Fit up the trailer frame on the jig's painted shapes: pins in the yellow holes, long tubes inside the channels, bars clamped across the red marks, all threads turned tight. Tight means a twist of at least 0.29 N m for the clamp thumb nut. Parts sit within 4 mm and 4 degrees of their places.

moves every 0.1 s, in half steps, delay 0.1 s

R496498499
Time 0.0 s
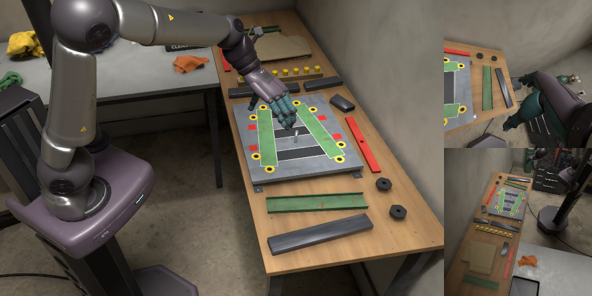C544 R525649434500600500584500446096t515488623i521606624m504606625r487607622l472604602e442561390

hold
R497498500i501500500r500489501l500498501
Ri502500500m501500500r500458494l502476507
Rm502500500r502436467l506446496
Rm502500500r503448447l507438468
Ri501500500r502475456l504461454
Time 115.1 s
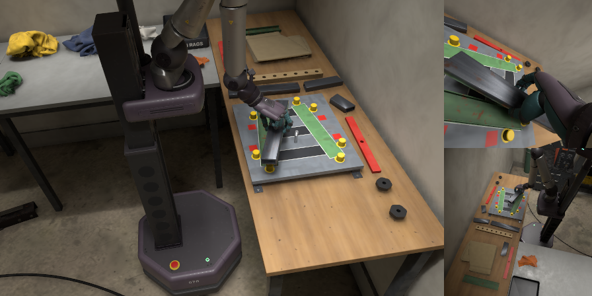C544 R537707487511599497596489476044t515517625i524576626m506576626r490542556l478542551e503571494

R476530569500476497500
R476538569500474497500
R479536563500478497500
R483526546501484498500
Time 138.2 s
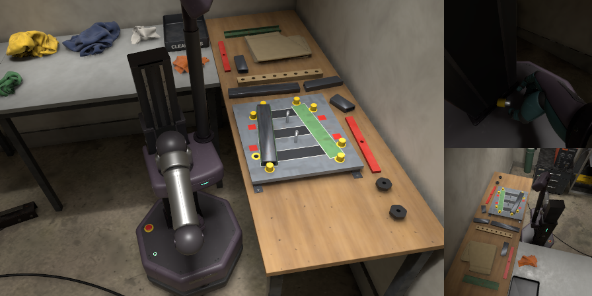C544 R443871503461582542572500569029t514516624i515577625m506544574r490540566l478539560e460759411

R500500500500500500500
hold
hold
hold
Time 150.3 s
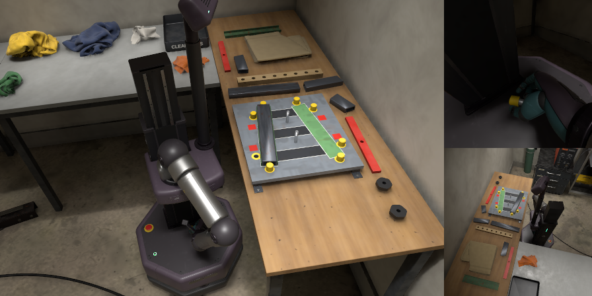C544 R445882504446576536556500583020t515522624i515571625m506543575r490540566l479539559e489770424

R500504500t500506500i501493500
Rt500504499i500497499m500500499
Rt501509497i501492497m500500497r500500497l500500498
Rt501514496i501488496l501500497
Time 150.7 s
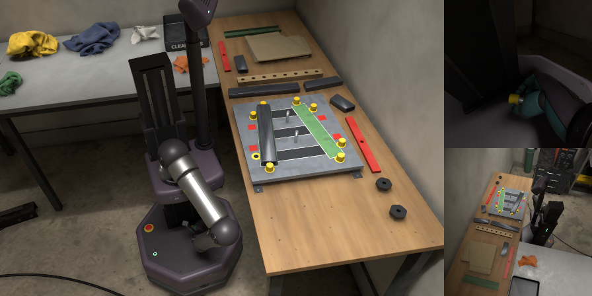C544 R445883503447576536556500583011t515528625i516565626m506543574r490540566l479539559e489771425

Rt501513496m500500497r500500497
Rt501514496i502487496m500500497r500500497l501501497
Rm500500497r500500497
Rm500500497l500500498
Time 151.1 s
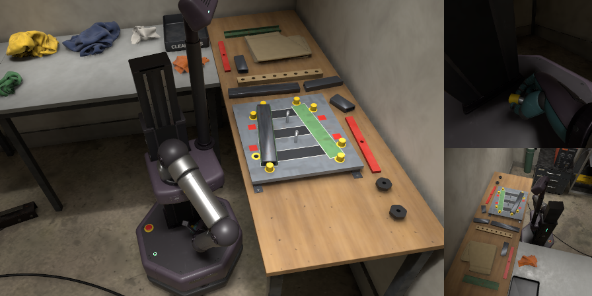C544 R445883504447576536556500583009t515530624i515564625m506544571r490540562l479539556e489771425

Rm500500497r500500497l500500498
R498494499
R498488499m500500497r500501497l500501498
R499484502
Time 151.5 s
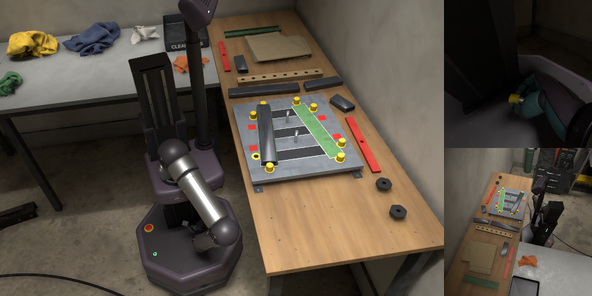C544 R445883504447576536556500583009t515530624i515564625m506544567r491540559l479540553e489771425

R499480502m500500497l500501499
R500476500m500501498r499501499l500501499
R500474500
R500474500
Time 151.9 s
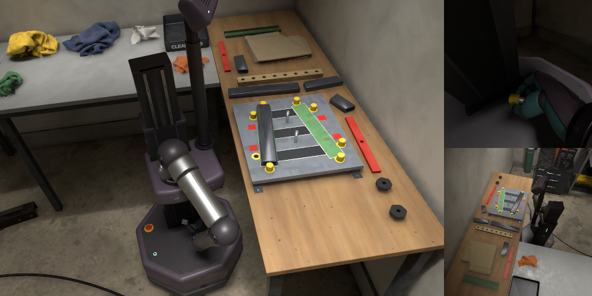C544 R445880504447577536556500583009t515530624i515564625m506544564r490541557l479541552e489769424

R500476500m500501499r500502499l500501499
hold
hold
hold
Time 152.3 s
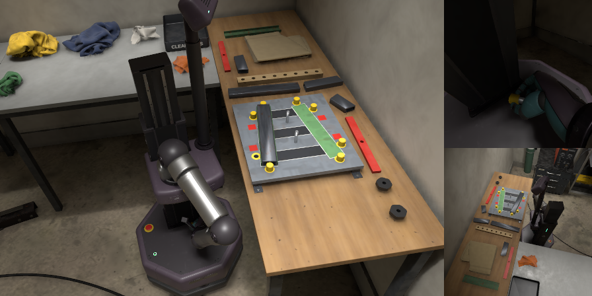C544 R445876503447577536556500583010t515530624i515564625m506545563r490543556l478542551e489765422

R497496495500502500500
R496494489500506500500
R492490475500514500500e459484468
R491486464500522500500e442480460
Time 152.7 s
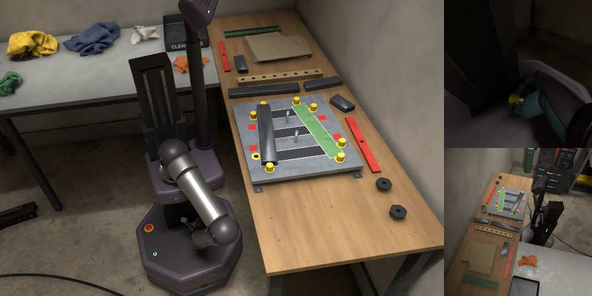C544 R445875502447576537558500582010t515530624i515564625m506545563r490543556l478542551e488765422

R487482447500532500500e428472452
R486478436501540498500e423464451
R485474425498544499500e418460455
R484470419500546500500e415456458
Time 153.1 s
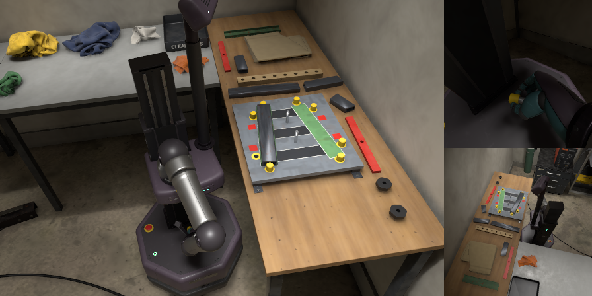C544 R444872493456576547573500569010t515530624i515564625m506545563r490543556l478542551e477760414

R487466413500546500500e423450464
R490464406500548500500e428448471
R495460400500546500500e434442476
R498458394500546500500e437444481
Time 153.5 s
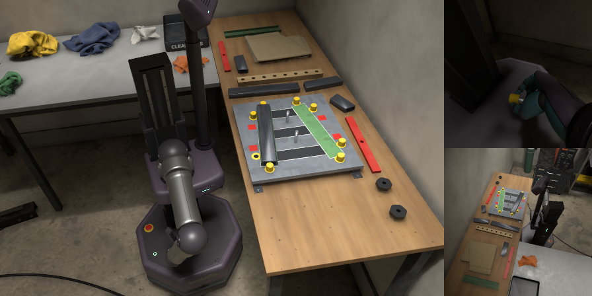C544 R442866478471577557589500546010t515530624i515564625m506545563r490543556l478542551e463752407

R500458391500546500500
R500456391500548500500
R502458392500548500500
R501458393500548500500
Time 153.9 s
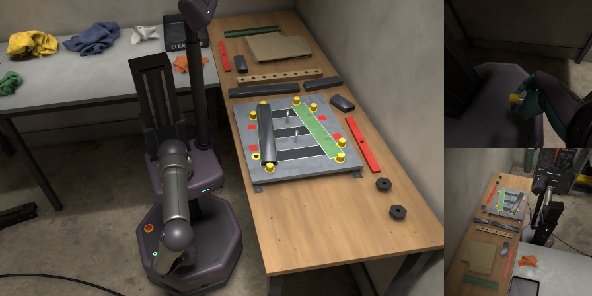C544 R443859459488577563598500519010t515530624i515564625m506545563r490543556l478542551e453742404

R502458398500546500500
R500456403500546500500
R502456410500546500500
R503458419500548500500
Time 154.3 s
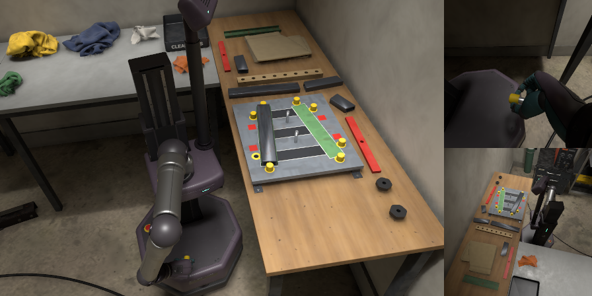C544 R444851442506576564600500491010t515530624i515564625m506545563r490543556l478542551e445734404

R504460427498548499500
R504460436498548499500
R505460444500546500500t503514496e455456510
R507460451500546500500e460456511
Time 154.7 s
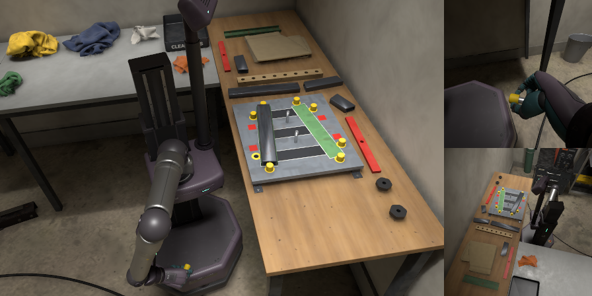C544 R445845430522577560594500466010t515530624i515564625m506545563r490543556l478542551e438727405

R506460461500546500500
R507460467500548500500
R507462472500548500500
R509462474500548500500
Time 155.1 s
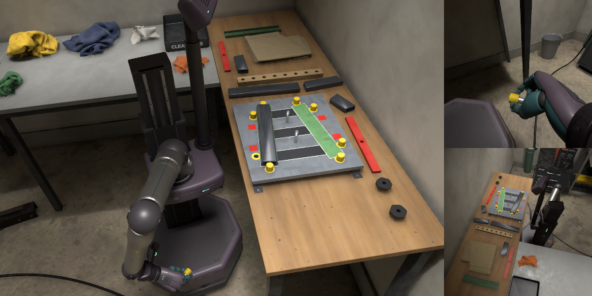C544 R447838421539577551579500438010t516530624i515564625m506545563r490543556l478542551e432719407

R509462476500546500500
R511462475498546499500
R509462476498546499500
R509462476500548500500
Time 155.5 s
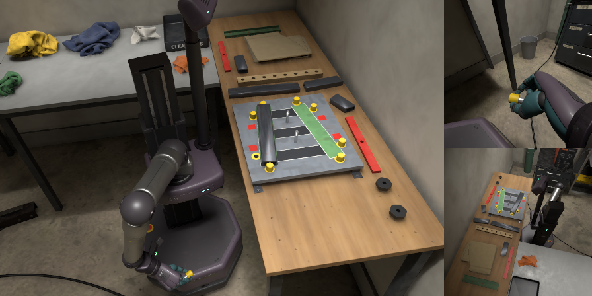C544 R450831416552577538558500419010t516530624i515564625m506545563r490543556l478542551e428711409

R509462476500548500500
R511462475500548500500
R511462475500546500500
R511462478500546500500t501514496
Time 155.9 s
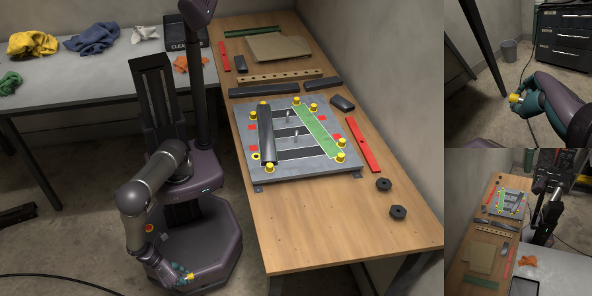C544 R452825411561576521533500406010t516530624i515564625m506545563r490543556l478542551e425704412

R511460478500546500500
R512460476500548500500
R512462476500548500500
R514462477500546500500
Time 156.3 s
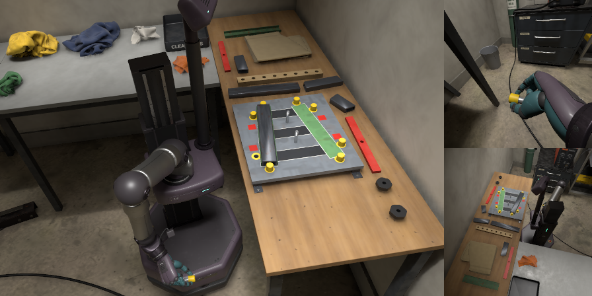C544 R454818406564577504505500400010t516530624i515564625m506545563r490543556l478542551e426697416

R514462477498546499500
R512464479498544499500
R510468482500540500500
R510474485500532500500
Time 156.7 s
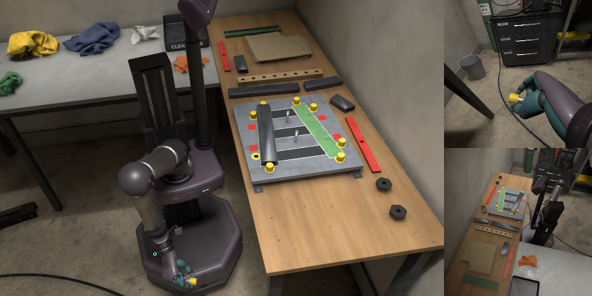C544 R456813402564576488481500402010t516530624i515564625m506545563r490543556l478542551e430690419

R506480490500524500500
R504488493500516500500
R501492496
hold
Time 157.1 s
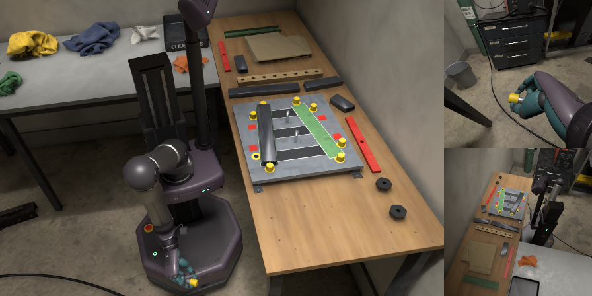C544 R457809399560576477464500407010t516530624i515564625m506545563r490543556l478542551e434686421

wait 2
R499498502
R499492502
R499486502t500513496e506486500
R499476502e507478498
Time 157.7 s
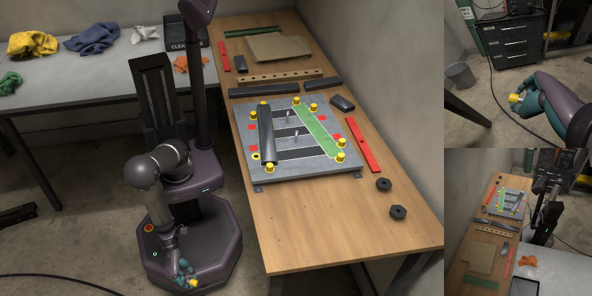C544 R457809399560576477464500407010t516530624i515564625m506545563r490543556l478542551e434686422

R500468500e505470497
R500462500e501464498
R499454502e500454500
R500446503e500446503
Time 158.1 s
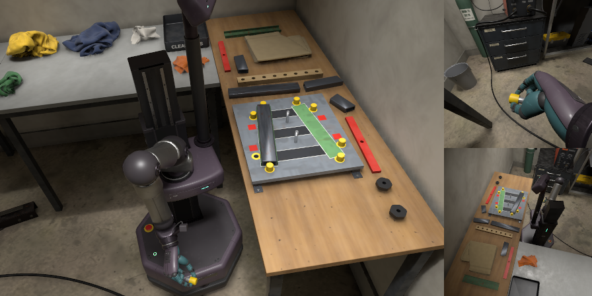C544 R457804399560576477464500407010t515530624i515564625m506545563r490543556l478542551e435681422

R500438503e501438508
R500438500e501436508
R500440500e499440507
R499444502e500446503
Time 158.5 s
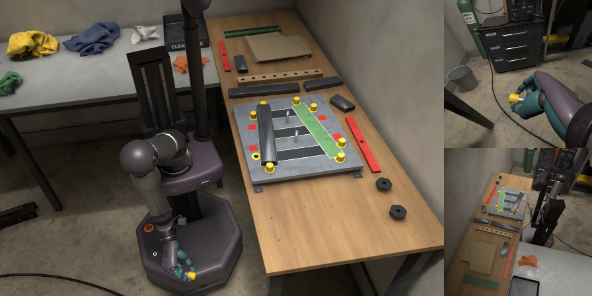C544 R457794399560576477464500407010t515530624i515564625m506545563r490543556l478542551e435671423

R499448502e500448500
R499448502e500450500
R500450500e500452497
R499450502e500450497
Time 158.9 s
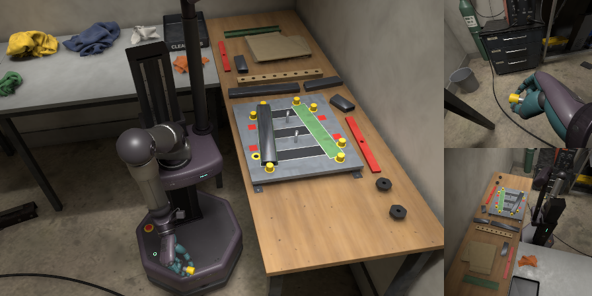C544 R457785399560576477464500407010t515530624i515564625m506545563r490543556l478542551e435661423

R499448502e500448500
R499448502e500448500
R499448502e500450500
R499446502e500448500
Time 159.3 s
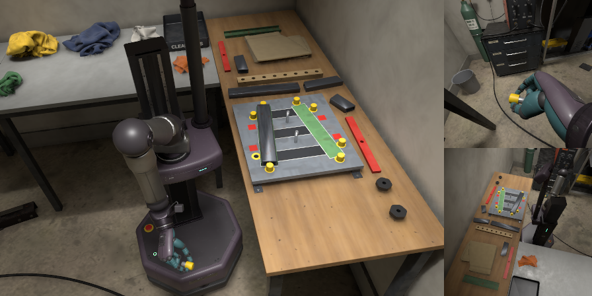C544 R457776399560576477464500407010t515530624i515564625m506545563r490543556l478542551e435653423

R500446500e500448500
R502444501e499446502
R500446503e500448500
R499448502e500448500
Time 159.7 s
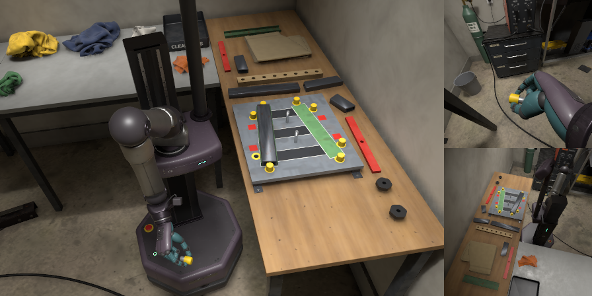C544 R457767399560576477464500407010t515530624i515564625m506545563r490543556l478542551e435643423

R499448502e500450500
R499450502t502513496e498450499
R499450502e500450497
R499446502e500448500
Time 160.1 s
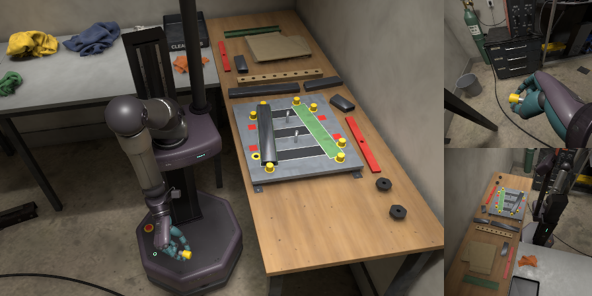C544 R457758399560576477464500407010t515530624i515564625m506545563r490543556l478542551e435635423

R500446500e500448500
R500444500e500444503
R499448502e500448500
R499448502e501450498
